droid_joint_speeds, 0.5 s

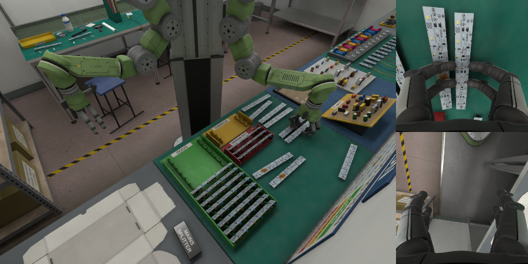R joints 55 -33 74 73 117 151 15, 277 -476 153, 0 0 -100, 67 74 0, 126, tips 18 -74 147, 18 74 147, -18 74 147, -18 -74 147. L joints 52 -19 35 81 139 121 -59, 287 460 2, 0 0 -100, 82 57 0, 19, tips 18 18 130, 18 -17 130, -18 -17 130, -18 18 131. Torso joints 756. Base. Camera 914 -38 736, -67 1 -74, 7 100 -4

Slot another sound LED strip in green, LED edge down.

[0.01, 0.00, 0.00, 0.00, 0.00, 0.00, 0.00, 0.00, 0.000, 0.000, 0.000, 0.000, 0.000, 0.000, 0.000, 0.000, 0.000, 0.000, 0.000, 0.000, 0.00, -0.10, 0.22, 0.08, -0.20, 0.32, -0.20, 0.97, 0.000, 0.000, 0.000, 0.000, 0.000, 0.000, 0.000, 0.000, 0.000, 0.000, 0.000, 0.000, 0.000, 0.000, 0.000, 0.000]
